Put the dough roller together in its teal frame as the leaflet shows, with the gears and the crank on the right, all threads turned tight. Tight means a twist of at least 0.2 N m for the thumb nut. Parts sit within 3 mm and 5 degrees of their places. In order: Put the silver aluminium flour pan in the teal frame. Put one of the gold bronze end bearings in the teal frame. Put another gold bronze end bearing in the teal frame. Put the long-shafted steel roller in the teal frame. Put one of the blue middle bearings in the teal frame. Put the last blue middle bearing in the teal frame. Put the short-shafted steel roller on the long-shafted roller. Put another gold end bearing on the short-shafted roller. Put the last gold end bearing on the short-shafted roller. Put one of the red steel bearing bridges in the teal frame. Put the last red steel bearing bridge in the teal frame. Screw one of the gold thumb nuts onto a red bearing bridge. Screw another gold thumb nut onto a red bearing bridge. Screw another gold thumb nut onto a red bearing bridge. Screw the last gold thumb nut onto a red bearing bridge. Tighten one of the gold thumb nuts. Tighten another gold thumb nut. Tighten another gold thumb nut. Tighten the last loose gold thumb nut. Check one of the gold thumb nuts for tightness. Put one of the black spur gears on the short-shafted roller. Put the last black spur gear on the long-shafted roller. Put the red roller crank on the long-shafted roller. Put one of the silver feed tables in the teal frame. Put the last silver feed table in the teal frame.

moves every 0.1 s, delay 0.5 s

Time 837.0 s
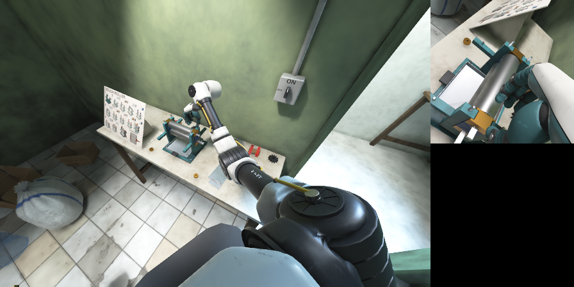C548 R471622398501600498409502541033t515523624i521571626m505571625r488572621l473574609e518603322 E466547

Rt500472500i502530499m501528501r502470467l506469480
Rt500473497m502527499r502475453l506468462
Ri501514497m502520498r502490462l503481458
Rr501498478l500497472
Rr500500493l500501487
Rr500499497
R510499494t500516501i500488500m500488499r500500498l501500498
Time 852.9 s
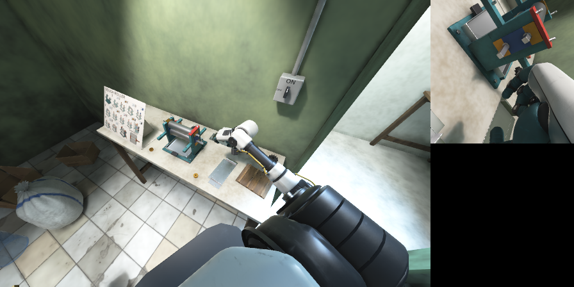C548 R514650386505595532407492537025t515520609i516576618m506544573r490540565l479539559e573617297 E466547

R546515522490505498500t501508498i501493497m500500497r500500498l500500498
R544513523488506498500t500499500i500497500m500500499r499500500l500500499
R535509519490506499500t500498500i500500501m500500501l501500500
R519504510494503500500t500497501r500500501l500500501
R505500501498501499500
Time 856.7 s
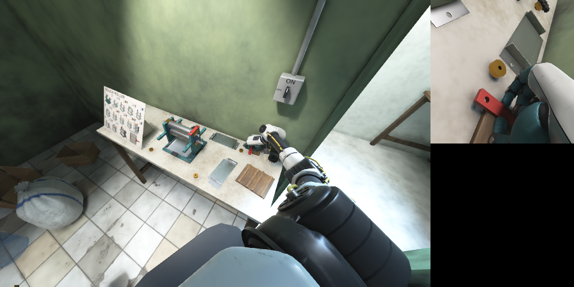C548 R558679401508598516409500542006t518531605i518561606m506543572r490540564l479539558e574605310 E466547

hold
Rm500500497r500501497l500500498
hold
hold
R499489499t500508496m500501498r499501499l500501499
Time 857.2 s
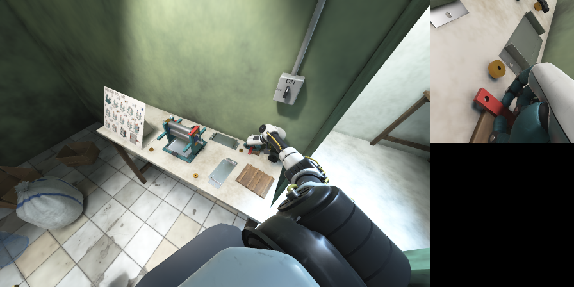C548 R558678402508598516409500542005t518532606i518561608m506544568r490540560l479540555e574605310 E466547

R499480498
R497472499503502502500
R492471498506505504500i501491495r500502499l500501499
R485468498509508506500
R478466498511511508500
R473463499510512508500
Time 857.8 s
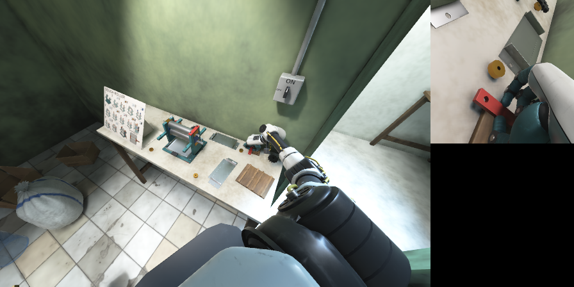C548 R558677401508598516409500542005t518532607i519560608m506544564r490541557l479540552e575605310 E466547

R468459499509512508500
R464457500504511506500
R463456501499509503500
R463455503495507499500
R462455503492506496500
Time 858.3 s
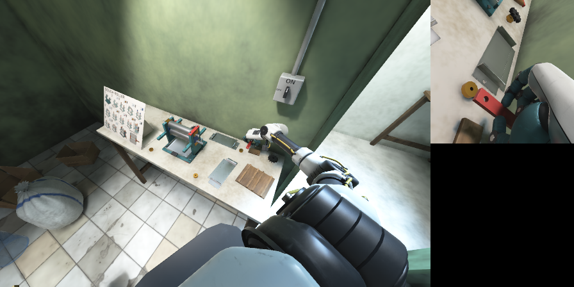C548 R552663402503596526415488551006t518532607i518561608m506545563r490543556l478542551e589599303 E466547

R462457503490505495500
R461458502489503495500
R460463502490502494500
R462471501492501494500
R475484499495501497500
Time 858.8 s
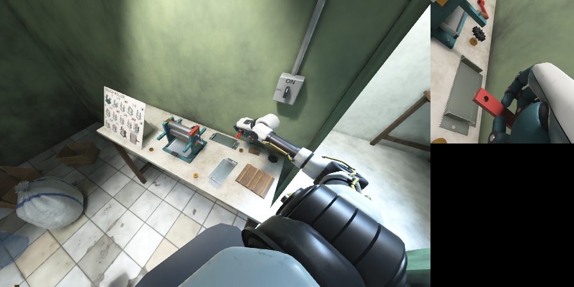C548 R535641403501595530426480564006t518532607i518561608m506545563r490543556l478542551e589598302 E466547

R490493498
R500498498499500499500
hold
hold
hold
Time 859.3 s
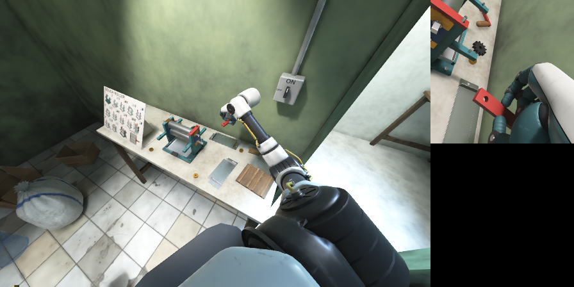C548 R516622403511598514429498570006t518532607i518561608m506545563r490543556l478542551e559608315 E466547

hold
hold
hold
hold
B502501502
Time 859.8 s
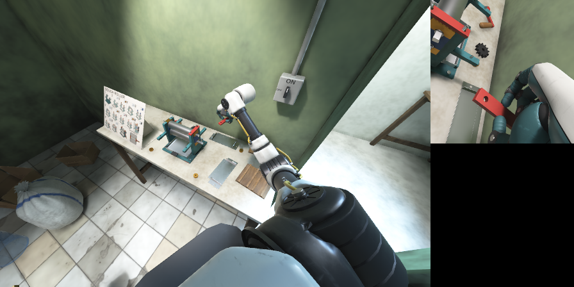C548 R514621403513599511429501570006t518532607i518561608m506545563r490543556l478542551e554609317 E466547

B508502508
R498498499 B518505517
R496499501500500500500 B527508526
B533511533
R495500503 B539513539
B542513541
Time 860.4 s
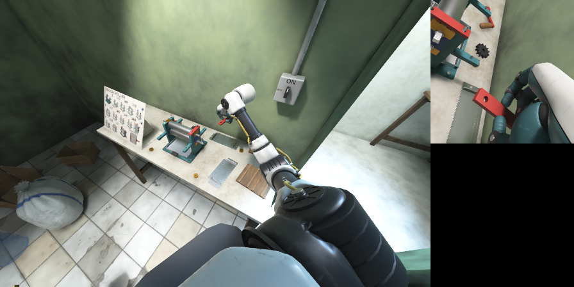C548 R513621403513599511429501570006t518532607i518561608m506545563r490543556l478542551e554609317 E466547

B543514543
B540513541
B538512538
B532510532
B525508525
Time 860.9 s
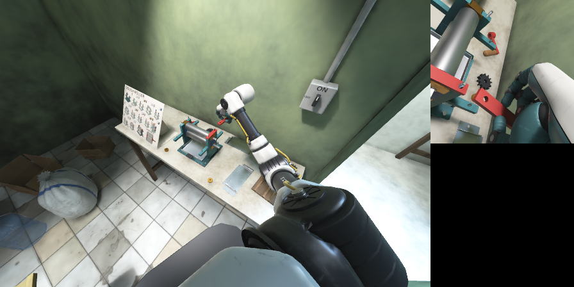C548 R513621403512599511429501570006t518532607i518561608m506545563r490543556l478542551e553609317 E466547

B517505517
hold
hold
hold
hold
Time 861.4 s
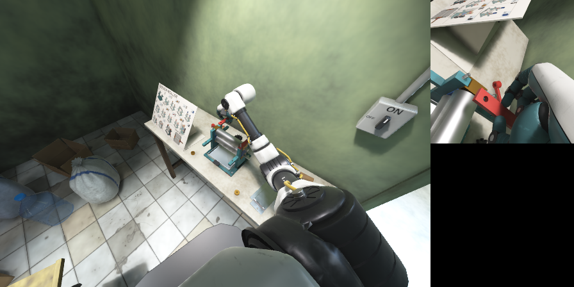C548 R514622403513599511429501570006t518532607i518561608m506545563r490543556l478542551e555609316 E466547

hold
Rt499508495
hold
hold
hold
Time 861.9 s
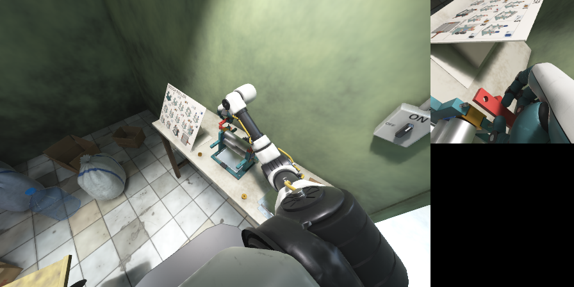C548 R514621403512599512429501570006t518532607i518561608m506545563r490543556l478542551e555609317 E466547

hold
hold
R499505498
R499512497
R499516497
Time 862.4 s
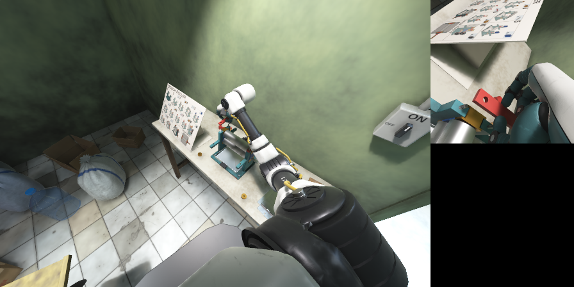C548 R514621403512599511429501570006t518532606i518561608m506545563r490543556l478542551e554609317 E466547

R500513498
R500508498
hold
R499498499501500500500
R499497499
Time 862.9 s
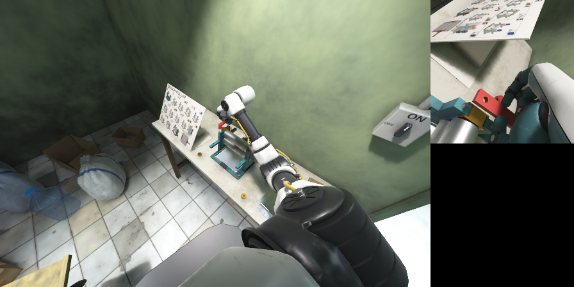C548 R513624403512599511429501570006t518532606i518561608m506545563r490543556l478542551e555610316 E466547

hold
R500498498499500500500
R500499499498500501500
R499499499498501502500
R499499499497501502500
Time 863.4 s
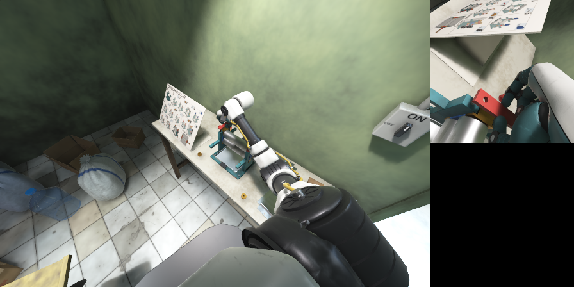C548 R513629403512599512429501570006t518532606i518561608m506545563r490543556l478542551e555611314 E466547

R499500499
R500501499
R500502499
R500502499
R499502499
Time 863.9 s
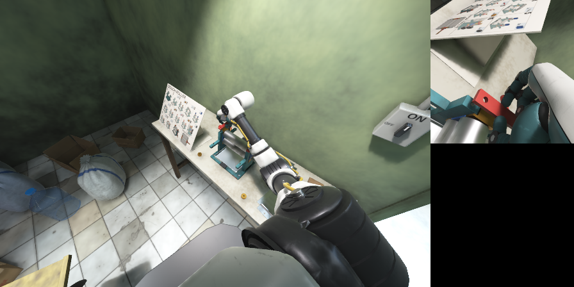C548 R513629403511599509429501571006t518532606i518561608m506545563r490543556l478542551e555611314 E466547

R499502499
R499503498
R499503498
R499503499
R500503499
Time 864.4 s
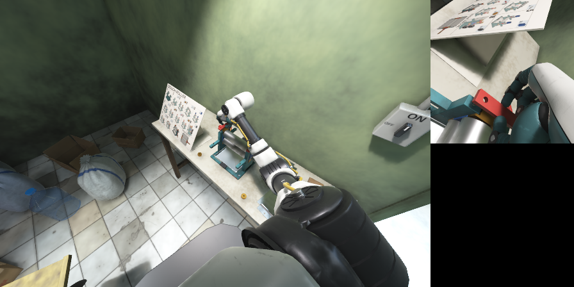C548 R513631403510599508429502571006t518532606i518561608m506545563r490543556l478542551e554611315 E466547

R500503498
R499503498
R499501499
hold
hold
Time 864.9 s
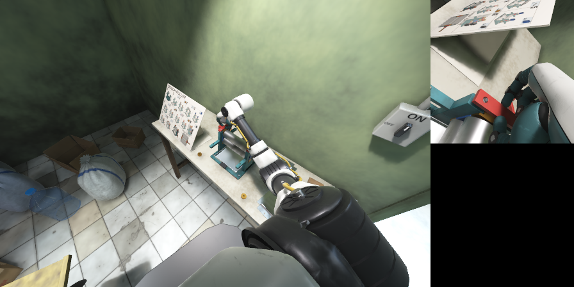C548 R513633403510599508429502571006t518532606i518561608m506545563r490543556l478542551e554612314 E466547

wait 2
Rt499504498i501495498
Rt500501500i500499500
Rt500498500i500502500
Rt500495500i499504500
Rt500493500i499508500m500499503r500499502l500499501
R500499498i499506500m500499506r500497503l501497503
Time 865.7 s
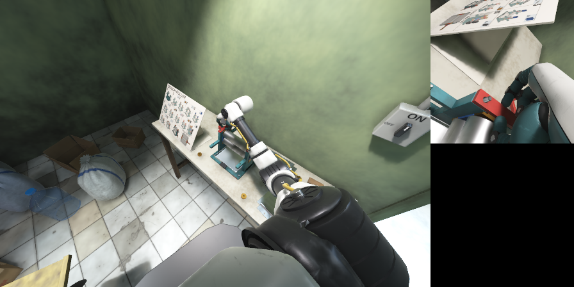C548 R513635403510599508429502571006t518532606i518561608m506545563r490543556l478542551e554612313 E466547

Rt500498500r500499505l501498505
Rm500500506r500499503
R499496499m500500506r500501505l500500502
R499491499r500499505l500500502
R499482499m500500503r500499505
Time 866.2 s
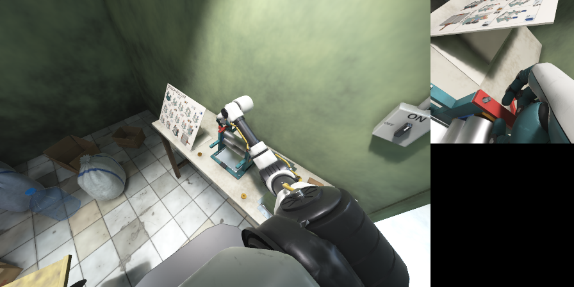C548 R513635403510599508429502571012t517528607i517565608m506544563r490543556l478542551e554612313 E466547

R500471499l500500502
R500471498l500500502
R500483498
Rl501500502
hold
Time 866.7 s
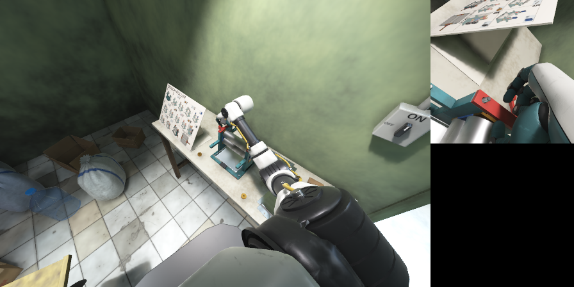C548 R513634403510599508429502571015t517525607i517568608m506543573r490541563l478539556e554612314 E466547

hold
Rt500500501i500501502
Rt500494508i498508510
Rt500482516i497522516
Rt501472516i499530513
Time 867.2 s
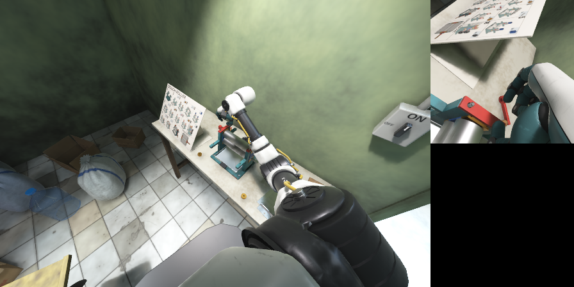C548 R513625403510599508429502571015t517525607i517568608m506543574r490540566l479539559e554609317 E466547

Rt498469508i501524506
Rt499480502i501512501
Rt497491499i500507499
Rt499496499
hold
hold
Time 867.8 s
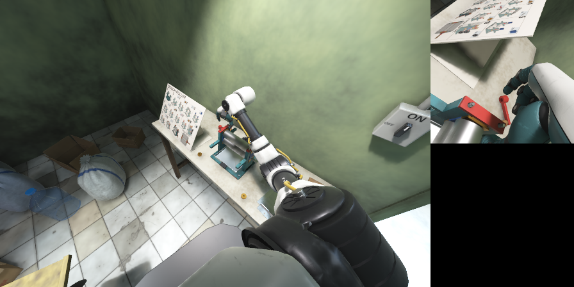C548 R513625403510599508429502571051t518503624i514596625m506543574r490540566l479539560e554609317 E466547

R517497507t500516501i500488501
R535496515500499500500
R548498518t499514501i500487501
R550502514500498499500t500511500i500487500
R551505510501497499500t500513500i500486500
R550507506501497499500t500513500i500488500
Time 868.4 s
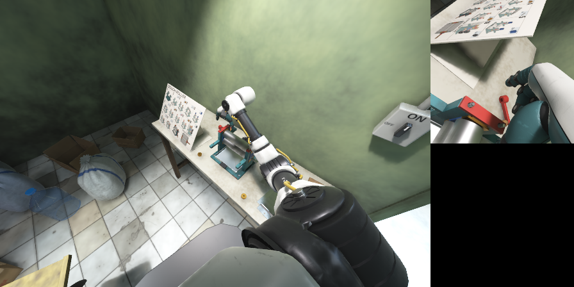C548 R513625403510599508429502571072t515488623i515606624m506543574r490540566l479539560e554609316 E466547

R550511503501496498500t500511500i500489500
R548515500501495498500t500501500i500496500
R544524497501494498500t500511498i501487498m500500498r500500498l500500498
R538531496502494499500t500502500i500497500m500500501r499500500l500499500
R528539495503493499500t500502500i500498500m500500501l500499500
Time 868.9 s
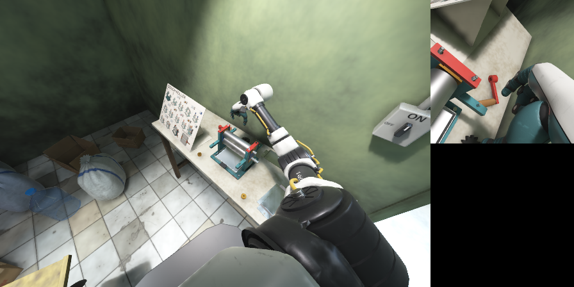C548 R535626411511599508427503568039t515510625i515584625m506543574r490540566l479539560e570599318 E466547

R521545495503491500500t501511498i501489498m500500499r500500499l500500499
R512549495503491500500t500499500i500501500m500501500r501500500l500501500
R505546497504492501500
R501530497503495500500m500500501r500500501
hold
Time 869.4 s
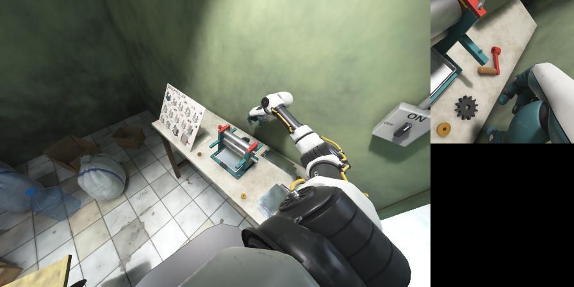C548 R559637412513599511421503562018t515523624i516569624m506543573r490540565l479539559e584591314 E466547

R499498498
R499497498500500500500
hold
hold
R496475499500502500500
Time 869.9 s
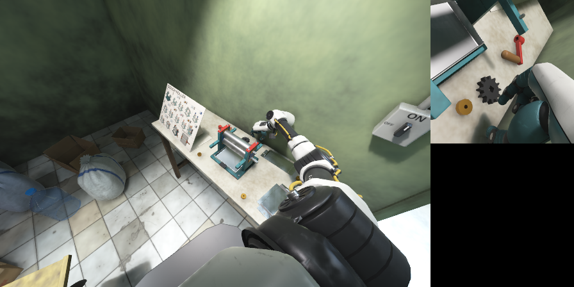C548 R565660410510598518414500551020t515522624i516571625m506544574r491540566l479539559e579597313 E466547

R492453498500503500500
R484442496500504500500
R474448492499505500500
R464454491499507500500
R458461491499507501500
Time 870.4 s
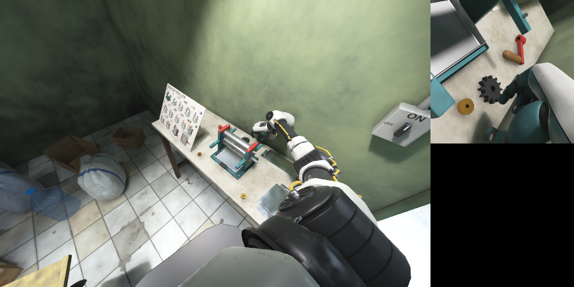C548 R565660411510598518414500550021t515521624i516572625m506543574r490540566l479539559e579597313 E466547

R452469490499508501500
R448475489499509501500
R446481488500510501500
R445485487500511501500
R444490486499512501500
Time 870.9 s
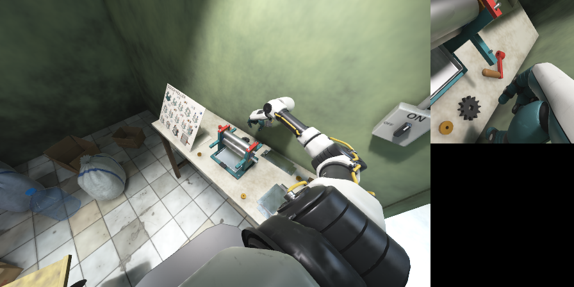C548 R555636409512598517418500557021t515521624i516572625m506543574r490540566l479539559e589588311 E466547

R444493486499512502500
R443499485499513502500
R445505484499514502500
R446512484499515502500
R450519485499516503500
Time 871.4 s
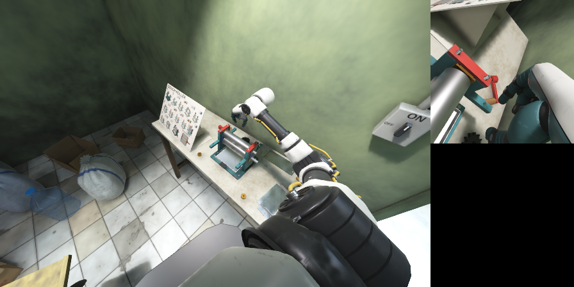C548 R529624403513598514429499570021t515521624i516572625m506543574r490540566l479539559e576601313 E466547

R455529485498517504500
R463537487498517504500
R472546489498516504500
R480550492498516505500
R488555495498516505500
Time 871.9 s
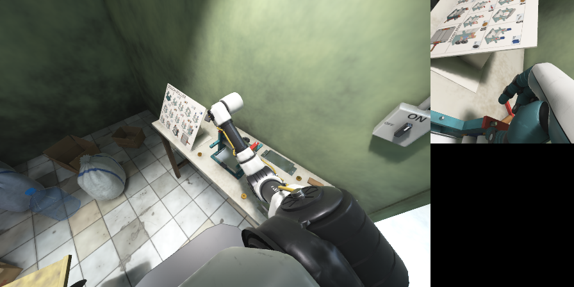C548 R502626395511599509448498585021t515521624i516572625m506543574r490540566l479539559e539618309 E466547

R494551497499514505500
R497533497499508503500
R499511498500503501500
hold
hold
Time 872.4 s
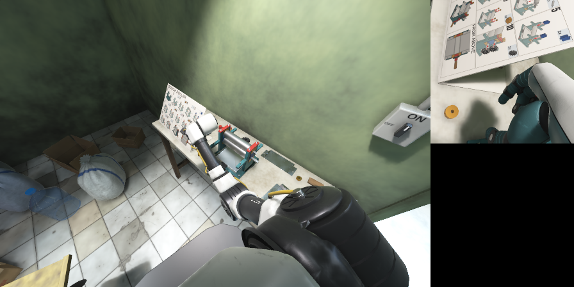C548 R484647389504600502476499597021t515521624i516572625m506543574r490540566l479539559e519625297 E466547

hold
hold
hold
R501498499
hold
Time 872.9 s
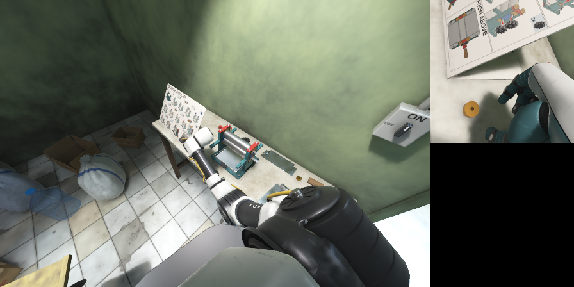C548 R482661389500600500489500599021t515521624i516572625m506543574r490540566l479539559e517626293 E466547

R500498499
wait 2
R490509503500498500500
R482519506500497500500
R484524505500497500500
R491523502
R496522500
R499519498
